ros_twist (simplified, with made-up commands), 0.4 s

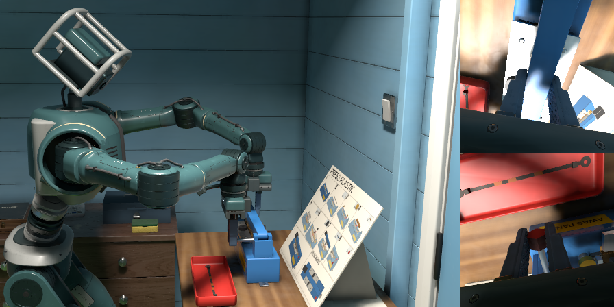R 444 -234 916, 0 0 -100, 0 100 0, 20. L 526 -34 922, 0 -2 -100, 100 -1 0, 25. Base. Camera 230 -1763 1477, 13 97 -21, 99 -13 2

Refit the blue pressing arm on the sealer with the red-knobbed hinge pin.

right_twist: {linear: {x: 0.000, y: 0.000, z: 0.000}, angular: {x: 0.00, y: 0.00, z: 0.00}}
right_gripper: {position: 0.000}
left_twist: {linear: {x: 0.000, y: -0.009, z: -0.017}, angular: {x: -0.01, y: -0.02, z: 0.01}}
left_gripper: {position: 0.000}
cmd_vel: {linear: {x: 0.000, y: 0.000}, angular: {z: 0.000}}
